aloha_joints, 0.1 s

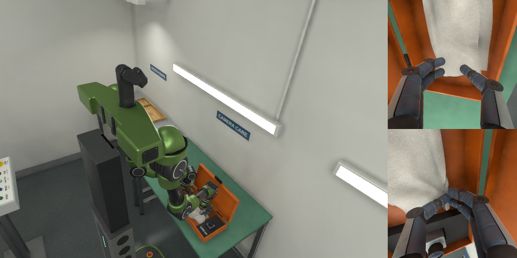R joints -14 8 67 7 -96 17, 476 -126 835, 30 -2 -95, 95 -7 30, 0, tips 0 -13 143, 12 0 144, -12 -1 146. L joints -28 5 74 7 -104 15, 425 38 862, 25 -5 -97, -94 21 -25, 28, tips 0 23 146, 12 -22 147, -12 -22 146. Torso joints 824. Base. Camera -329 -810 2225, 55 61 -56, 77 -63 7
[-0.480, 0.087, 1.300, 0.114, -1.812, 0.266, 0.22, 0.000, 0.023, 0.146, 0.012, -0.022, 0.147, -0.012, -0.022, 0.146, -0.236, 0.132, 1.161, 0.119, -1.667, 0.303, 0.00, 0.000, -0.013, 0.143, 0.012, 0.000, 0.144, -0.012, -0.001, 0.146, 0.824, 0.000, 0.000, 0.000]

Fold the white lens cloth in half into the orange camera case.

[-0.420, 0.066, 1.414, 0.112, -1.864, 0.290, 0.22, 0.000, 0.023, 0.146, 0.012, -0.022, 0.147, -0.012, -0.022, 0.146, -0.236, 0.133, 1.160, 0.119, -1.667, 0.303, 0.00, 0.000, -0.009, 0.142, 0.012, -0.002, 0.143, -0.012, -0.008, 0.142, 0.824, 0.000, 0.000, 0.000]
